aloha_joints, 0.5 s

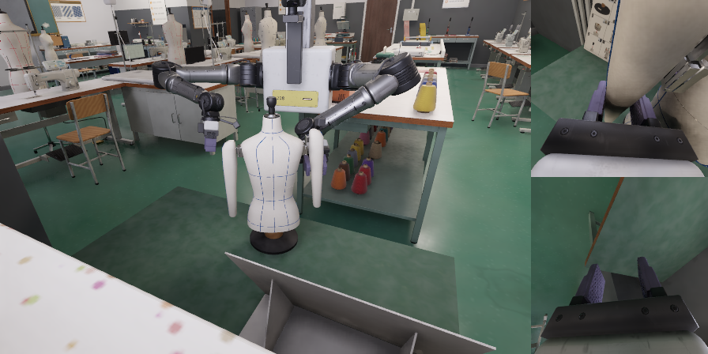R joints 100 60 -111 129 70 -73 -48, 444 -260 214, 28 -2 -96, 82 52 23, 53. L joints 104 28 -128 111 -159 85 122, 620 179 255, 90 30 -33, 31 -95 -2, 37. Torso joints 267. Base. Camera 1426 279 647, -85 -27 -46, -29 96 -3
[1.817, 0.487, -2.229, 1.931, -2.770, 1.478, 2.132, 0.40, 1.751, 1.043, -1.934, 2.257, 1.227, -1.276, -0.840, 0.57, 0.267, 0.000, 0.000, 0.000]

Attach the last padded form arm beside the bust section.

[1.803, 0.482, -2.235, 1.925, -2.772, 1.479, 2.130, 0.00, 1.752, 1.047, -1.934, 2.260, 1.228, -1.277, -0.841, 0.57, 0.266, 0.000, 0.000, 0.000]
